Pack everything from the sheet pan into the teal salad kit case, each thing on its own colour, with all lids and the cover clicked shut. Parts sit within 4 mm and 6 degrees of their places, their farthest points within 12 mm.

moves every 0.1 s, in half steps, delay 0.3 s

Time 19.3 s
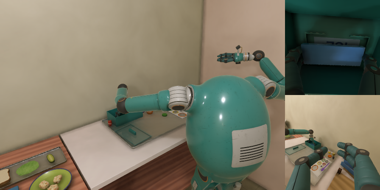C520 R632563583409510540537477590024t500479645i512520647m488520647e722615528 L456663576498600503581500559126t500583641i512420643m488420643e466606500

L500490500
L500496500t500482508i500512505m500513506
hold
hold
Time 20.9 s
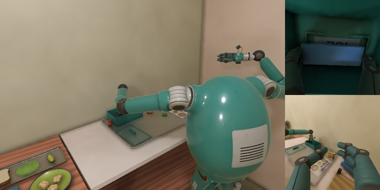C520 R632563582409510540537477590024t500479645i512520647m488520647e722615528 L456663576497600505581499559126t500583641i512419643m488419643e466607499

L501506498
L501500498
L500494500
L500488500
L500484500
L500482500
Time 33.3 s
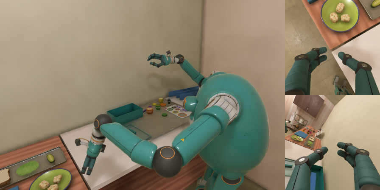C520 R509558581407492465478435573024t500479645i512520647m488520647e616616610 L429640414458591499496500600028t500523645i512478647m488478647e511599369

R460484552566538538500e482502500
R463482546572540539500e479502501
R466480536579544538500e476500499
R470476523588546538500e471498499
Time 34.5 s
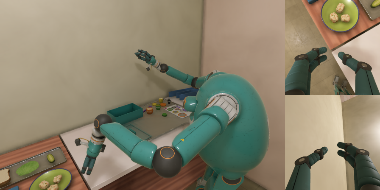C520 R488546593421443477543475413024t500479645i512520647m488520647e601614610 L429640414458591498496500600028t500523645i512478647m488478647e511599369

R479570418614520545500
R482590421614512545500
R486608430613504542500
R490618445610498540500
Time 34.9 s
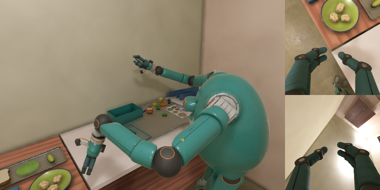C520 R484554575432451446517561423024t500479645i512520647m488520647e594611610 L429640414458591498496500600028t500523645i512478647m488478647e511599369

R492628462607490537500e477468502
R496634482604484533500e478464500
R502632505600478529500e478466500
R508628524595472524500e479468498
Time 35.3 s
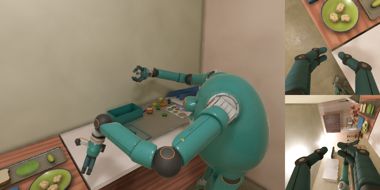C520 R481579560441488420488599494024t500479645i512520647m488520647e588606610 L429640414458591498496500600028t500523645i512478647m488478647e511599369

R510626541590470517500
R516608557586468512500
R522598572580466507500
R525584583572466501500
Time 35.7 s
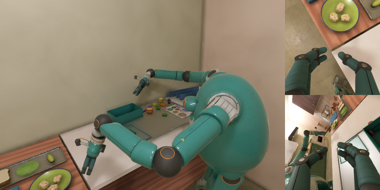C520 R482610563453538420463574557024t500479645i512520647m488520647e584600610 L429640414458591498496500600028t500523645i512478647m488478647e511599369

R527568588565468495500
R529552589560470493500
R530540587555472490500
R531530583548474489500
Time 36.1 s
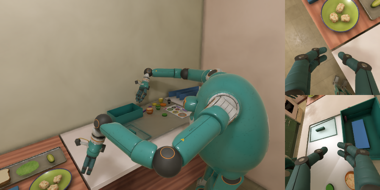C520 R487631579469577444443532576024t500479645i512520647m488520647e580594609 L429640414458591498496500600028t500523645i512478647m488478647e511599369

R531520576540478487500
R530512569534480486500
R525504560530484486500
R522502549524488488500
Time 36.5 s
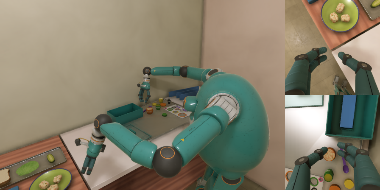C520 R494640599484595473429508570024t500479645i512520647m488520647e578589609 L429640414458591498496500600028t500523645i512478647m488478647e511599369

R518500539519490489500
R514498530514492494500
R508498520509496496500
R503500508504498497500
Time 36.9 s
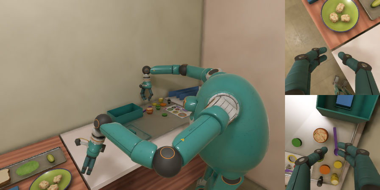C520 R500641612495600492422501563024t500479645i512520647m488520647e577586609 L429640414458591498496500600028t500523645i512478647m488478647e511599369

hold
R500500500
hold
hold
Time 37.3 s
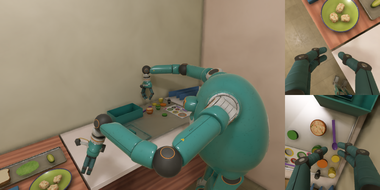C520 R501641616498600497420500560024t500479645i512520647m488520647e576585609 L429640414458591498496500600028t500523645i512478647m488478647e511599369

R500512500
R500528500
R501552498
R501564498
R500556500
R501536503
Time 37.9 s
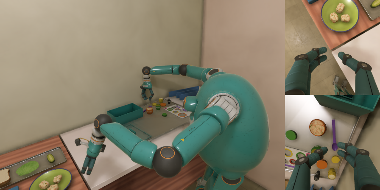C520 R501644616498600497420500560024t500479645i512520647m488520647e576586608 L429640414458591498496500600028t500523645i512478647m488478647e511599369

R502518501
hold
hold
hold
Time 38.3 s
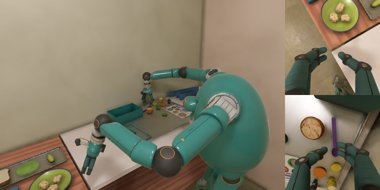C520 R501655616498600497420500560024t500479645i512520647m488520647e576591608 L429640414458591499496500600028t500523645i512478647m488478647e511599369

R493506496502500501500
R486512493
R482514491499498502500
R484512492
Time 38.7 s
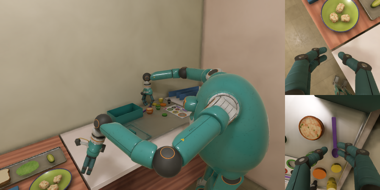C520 R501656616498600497420500560024t500479645i512520647m488520647e576591608 L429640414458591498496500600028t500523645i512478647m488478647e511599369

R491514495
R496518498
R499520502
R502520501t500504500i500495500m500495500
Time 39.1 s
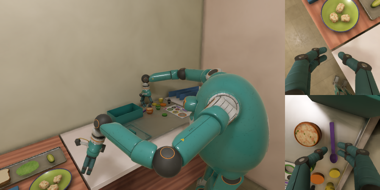C520 R498659614497600497420499560024t500479645i512520647m488520647e574593607 L429640414458591498496500600028t500523645i512478647m488478647e511599369

R500520500t500505500
R500518500t500505500i500494500m500494500
R500510500t500505500i500494500m500494500
Rt500505500i500494500m500495500
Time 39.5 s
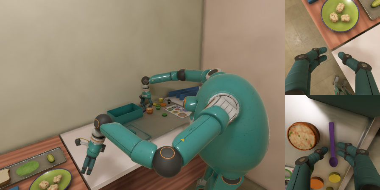C520 R498663614497600497420499560021t500480646i512518647m488518647e573595606 L429640414458591499496500600028t500523645i512478647m488478647e511599369

R503508499500500500500t500505500i500494500m500495500
Rt500501500i500497500m500495500
R500510500t500503499i500497499m500498499
Rt500507497i500494497m500495498
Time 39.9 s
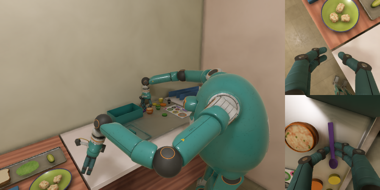C520 R497664614497600498420499560010t500486646i512512647m488513647e573596606 L430640414458591499496500600028t500523645i512478647m488478647e511599369

Rt500512495i500491496m500493497
Rt500512495i500491496m500492497
R500506500t500512495
R502494501
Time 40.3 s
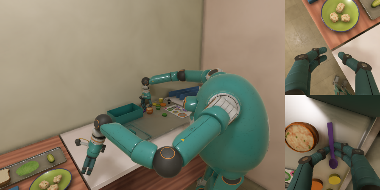C520 R498664614497600498420499560008t500486645i512511647m488512646e573596606 L430640414458591499496500600028t500523645i512478647m488478647e511599369

R500476500
R499442497499502502500
R499418493500506500500
R497418480500514500500
R492428462500522500500
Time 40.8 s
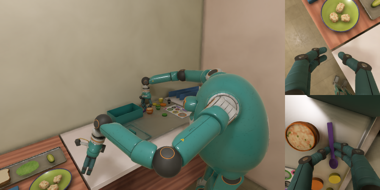C520 R498662614497600498420499560007t500487645i512510647m488511646e573595606 L429640415458591498496500600028t500523645i512478647m488478647e511599369

R486444444500528500500
R481458427500530500500
R479476413498530499500
R478488403500532500500
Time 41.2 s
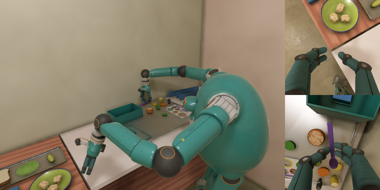C520 R497645609496600498426498567007t500487645i512511647m488511646e574587607 L429640414458591499496500600028t500523645i512478647m488478647e511599369

R476500398500532500500
R475504400500532500500
R475508400498534499500
R475510400498534499500
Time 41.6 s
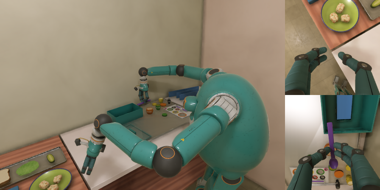C520 R493639591496600499444499583007t500487645i512511647m488511646e569585604 L429640414458591498496500600028t500523645i512478647m488478647e511599369

R475510400500532500500
R475510400499532502500
R475510400499534502500
R477510400500534500500
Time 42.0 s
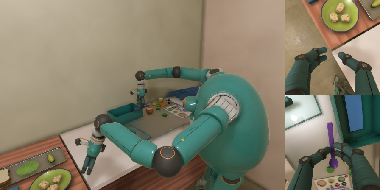C520 R487640569496600499466499594007t500487645i512511647m488511646e559587597 L429640414458591498496500600028t500523645i512478647m488478647e511599369

R478508403500532500500
R478506410499528502500
R485506434499522502500
R491504457500514500500
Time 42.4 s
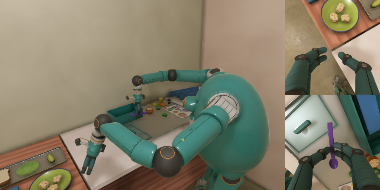C520 R482643547496600500490500599007t500487645i512511647m488511646e548589586 L429640414458591498496500600028t500523645i512478647m488478647e511599369

R496504482
R498502495
hold
hold
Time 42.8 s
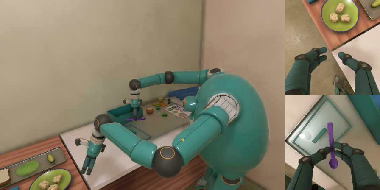C520 R478644532495600501507500600007t500487645i512511647m488511646e540590576 L429640414458591498496500600028t500523645i512478647m488478647e511599369

B500500498
B500500491
B500499481
B501499470
B501499461
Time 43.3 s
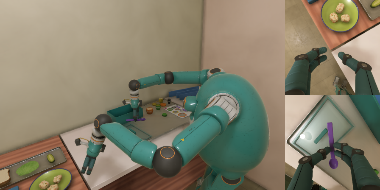C520 R478644531495600501507500600007t500487645i512511647m488511646e540590576 L429640415458591499496500600028t500523645i512478647m488478647e511599369

R499500502500502500500 B501498453
R500500500 B501498445
B502498438
B502498431
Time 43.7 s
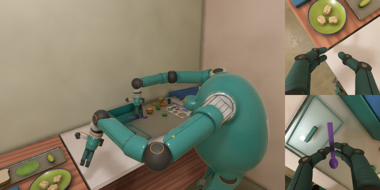C520 R483644541495600501515500599007t500487645i512511647m488511646e549590581 L425640429458591502505500600028t500523645i512478647m488478647e502599377

B501497427
B501497424
B502497422
Rm500491496 B502497421
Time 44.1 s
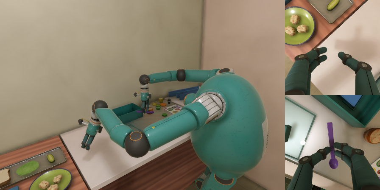C520 R497644562496600502534500594007t500487645i512511647m488511646e568590589 L419640463460591510523500597028t500523645i512478647m488478647e485599397

B502498421
B501498422
B501497425
B501497429
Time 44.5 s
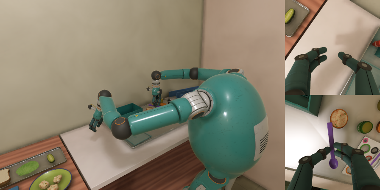C520 R519644584496600503555500583007t500487645i512511647m488511646e596590593 L420640506463591519545500589028t500523645i512478647m488478647e469599427

B502498435
B502498442
B501498449
B501499458
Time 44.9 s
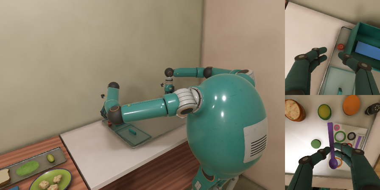C520 R546644600497600504573500568007t500487645i512511647m488511646e622590591 L432640547468591527565500576028t500523645i512478647m488478647e461599458

B501499466
B500499476
B500499486
hold
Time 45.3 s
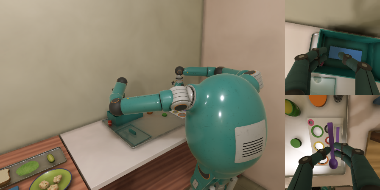C520 R566644608497600504583500556007t500487645i512511647m488511646e640590587 L445640573473591531576500565028t500523645i512478647m488478647e459599481

hold
hold
hold
hold
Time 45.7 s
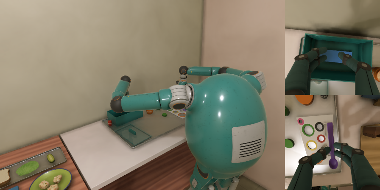C520 R573644609498600504586500552007t500487645i512511647m488511646e645590585 L450640581474591533579500561028t500523645i512478647m488478647e460599488

R494506495
R487516491
R487536491498500499500
R492550494
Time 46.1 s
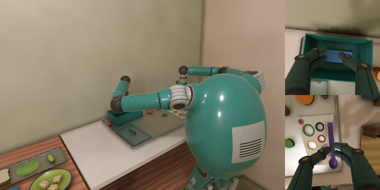C520 R572644609498600504586500552007t500487645i512511647m488511646e645590585 L449640581475591533579500561028t500523645i512478647m488478647e460599488

R497548496498500499500
R498536499
R498520499
hold
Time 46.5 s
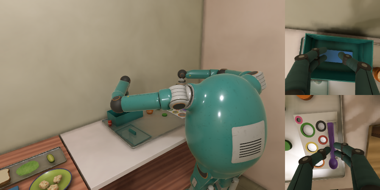C520 R570652607498600503586500552007t500487645i512511647m488511646e643594584 L449640581475591533579500561028t500523645i512478647m488478647e460599488

R500500500
hold
R502502501
R505508503500502500500
R507516504502502501500
R505520503
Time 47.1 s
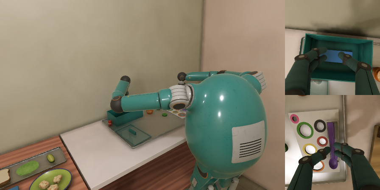C520 R570656607498600503585500552007t500487645i512511647m488511646e642596584 L449640581474591533579500561028t500523645i512478647m488478647e460599488

R502520501
R500516500
R498514499
R500512500
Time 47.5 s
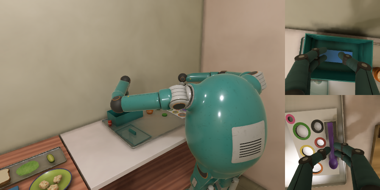C520 R571659608498600504586500551007t500487645i512511647m488511646e643598584 L449640581475591533579500561028t500523645i512478647m488478647e460599488

R500510500
hold
R500502500
hold
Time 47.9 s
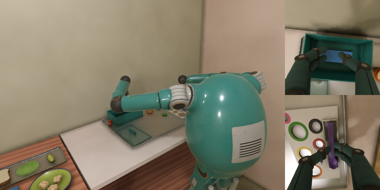C520 R571662608498600504586500551007t500487645i512511647m488511646e643600583 L449640581475591533579500561028t500523645i512478647m488478647e460599488

hold
Rt500506498i500495498m500496499
Rt500500501i500499500m500499500
Rt500499500i500502500m500502500
Rt500497500i500503500m500503500
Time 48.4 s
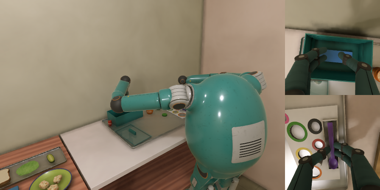C520 R571663608498600504586500551007t500487645i512511647m488511646e643600583 L449640581475591533579500561028t500523645i512478647m488478647e460599488

Rt500497499i500504500m500504500
hold
hold
Ri500502500
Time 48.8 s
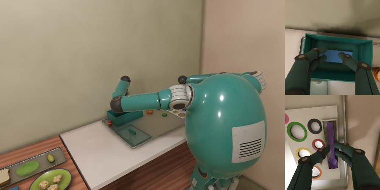C520 R571663608498600504586500551011t500484646i512513647m488513646e643600583 L449640581475591533579500561028t500523645i512478647m488478647e460599488

R500492500 L503496499
R500480500 L508486502502502501500
R504458500503498504500m500501500 L525482504506506505500
R511436501508492506500 L552488504513514509500
R521424499513484509500t500491500i500509499m500509500 L573498506519520512500
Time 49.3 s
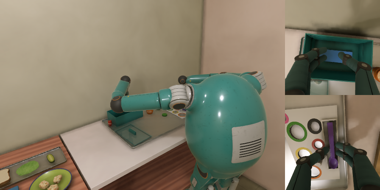C520 R571662608498600504586500551016t500482645i512516647m488516646e643600583 L450640581475591533579500561028t500523645i512478647m488478647e460599488

R531422500517480511500t500483500i500517499m500517500 L588504507520524513500
R542426501520478514500t500483500i500517500m500517500 L597510509520528510500
R546428501519476516500 L601512509516530508500
R554432501518476518500 L603514510512528504500
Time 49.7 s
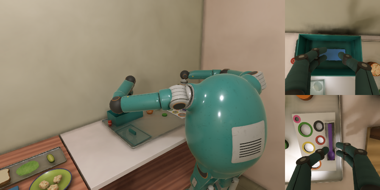C520 R573650608493599509583500556019t500481645i512518647m488518647e650593585 L460637582473586543584500554028t500523645i512478647m488478647e459599485

R555434501516476517500 L602514512506528501500
R559438503516476517500 L602514512504530500500
R561440504515478519500 L599514513502530501500
R562440502514478521500 L599514513498530499500
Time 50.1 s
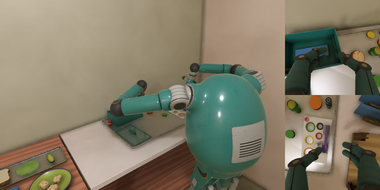C520 R583634608479595522571500570052t500465645i512534647m488534647e669587584 L481639584478578559594500535028t500523645i512478647m488478647e460604484

R562440502514476521500 L602514512496528500500
R562442502511476522500 L602514512491528500500
R559444503511478522500 L601514513485530499500
R547454504509482518500 L596512513480528499500
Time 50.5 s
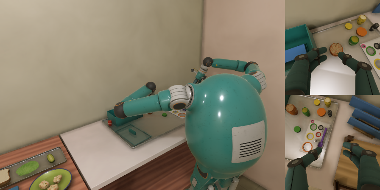C520 R596620609461588528558500581053t500464645i512534647m488535647e690582576 L504642587492577563599500513028t500523645i512478647m488478647e463610492

R532468503505486512500 L594512514477526502500
R517484502504492506500 L588512513474526502500
R506494501501498503500 L583510513473524504500
L579508511472522506500
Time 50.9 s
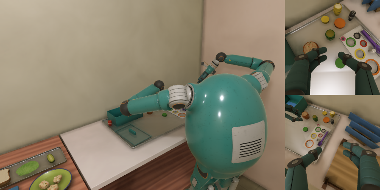C520 R608607609444578528544500590053t500464645i512534647m488535647e707579564 L526645589505583555600500491028t500523645i512478647m488478647e471613507

L575508511471522508500e570492574
L571508511473520509500
L569510510472518510500
L564508510472518510500
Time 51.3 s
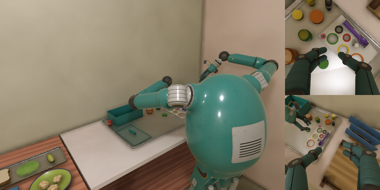C520 R610605609441576527541500591053t500464645i512534647m488535647e709578561 L545648592510593536596500473028t500523645i512478647m488478647e483611525

L560508510474516511500
L549506509478514511500
L533504506485510508500
L517502502492504503500
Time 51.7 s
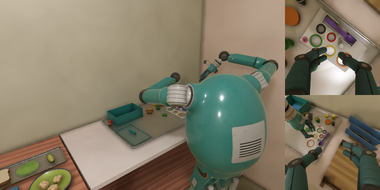C520 R610605609441576527541500591053t500464645i512534647m488535647e709578561 L560650594507599514591499460028t500523645i512478647m488478647e500608539

L505502498497502501500
L500500500
hold
hold
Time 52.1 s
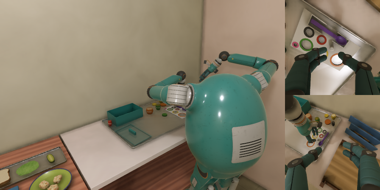C520 R610605609441576527541500591053t500464645i512534647m488535647e709578561 L568651595501600501588499453028t500523645i512478647m488478647e512605545

hold
L499516502502498501500
L497534505
L498542504
L499538502t500497501i500505500m500505500
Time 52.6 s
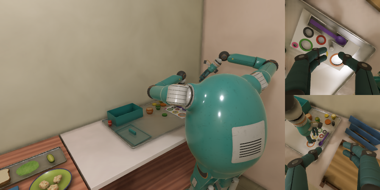C520 R610605609441576527541500591053t500464645i512534647m488535647e709578561 L568651595501600501588499452028t500523645i512478647m488478647e512605545

L500530500t500496501i500506500m500506500
L500520500t500496501
L500510500t500494500i500506500m500506500
Lt500494500i500506500m500506500
